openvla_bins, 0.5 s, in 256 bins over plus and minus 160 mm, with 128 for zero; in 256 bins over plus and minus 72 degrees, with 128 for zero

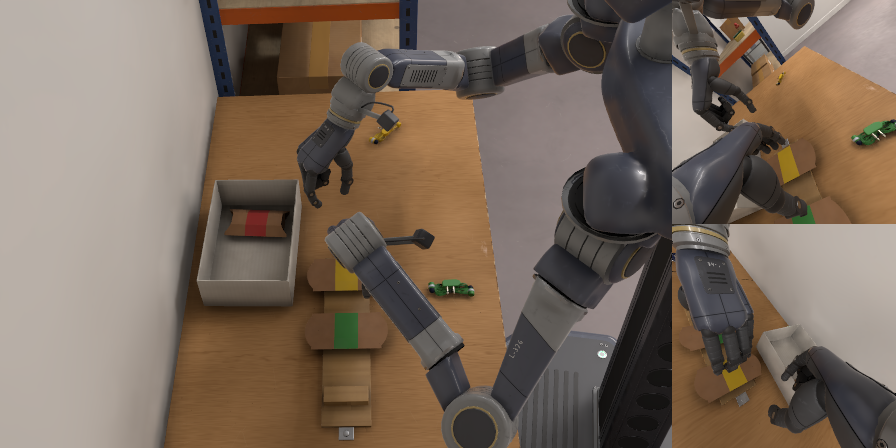R -10 -51 1506, 14 72 68, -85 44 -29, 24, tips 15 20 124, 15 74 125, 7 44 74, -10 40 66, -22 39 59. L 48 72 1442, 5 64 76, 5 76 -65, 85, tips 15 3 125, 21 -96 125, 4 -96 125, -13 -96 122, -28 -98 106. Base. Camera 1993, -5 -65 -76

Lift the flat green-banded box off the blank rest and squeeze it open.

210 171 111 116 103 81 63 128 129 128 127 128 128 128 128 129 128 128 128 129 128 128 112 158 114 128 130 131 225 128 128 128 128 128 128 128 128 128 128 128 128 128 128 128 128 128 128
